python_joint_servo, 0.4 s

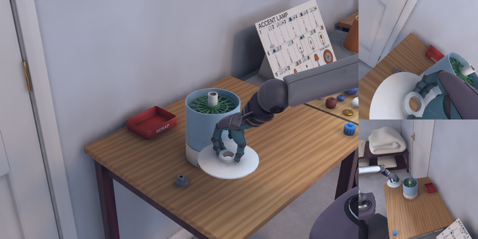R joints -29 -9 6 123 -32 39 56, 390 172 141, 0 0 -100, 100 0 0, 37, tips 15 21 124, 25 74 125, 6 73 125, -10 43 56, -22 42 51. Torso joints 488. Base. Camera -273 967 867, 63 -59 -52, -69 -72 -2
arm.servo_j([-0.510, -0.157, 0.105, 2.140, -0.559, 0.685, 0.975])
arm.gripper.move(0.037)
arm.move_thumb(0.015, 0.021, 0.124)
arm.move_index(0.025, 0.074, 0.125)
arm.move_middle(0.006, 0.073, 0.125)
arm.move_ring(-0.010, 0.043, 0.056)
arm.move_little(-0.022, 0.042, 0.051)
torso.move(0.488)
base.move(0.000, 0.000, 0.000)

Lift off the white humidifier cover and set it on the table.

arm.servo_j([-0.464, 0.033, 0.165, 2.301, -0.983, 0.444, 1.462])
arm.gripper.move(0.022)
arm.move_thumb(0.018, 0.046, 0.117)
arm.move_index(0.022, 0.060, 0.122)
arm.move_middle(0.006, 0.062, 0.121)
arm.move_ring(-0.010, 0.044, 0.056)
